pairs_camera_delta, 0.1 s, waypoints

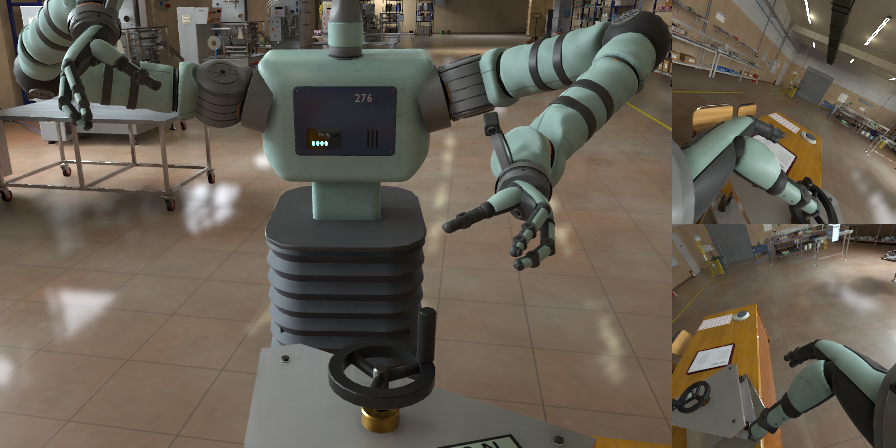R -262 -151 752, 69 71 -13, -63 52 -57, 81, tips 13 -10 103, 18 89 104, 3 90 105. L 155 16 644, -80 46 -39, -54 -27 80, 81, tips 13 10 103, 18 -87 105, 4 -90 105. Camera 601, -1 -95 -33

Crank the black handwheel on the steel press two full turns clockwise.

R: position x=+0 y=+1 z=-1 rotation rx=+0.0 ry=+0.0 rz=+0.1 | L: position x=+2 y=-2 z=+1 rotation rx=+0.0 ry=-0.3 rz=+0.1 thumb thumb_x=+1 thumb_y=+0 thumb_z=+0 index index_x=+0 index_y=-3 index_z=-1 middle middle_x=+0 middle_y=+0 middle_z=+0
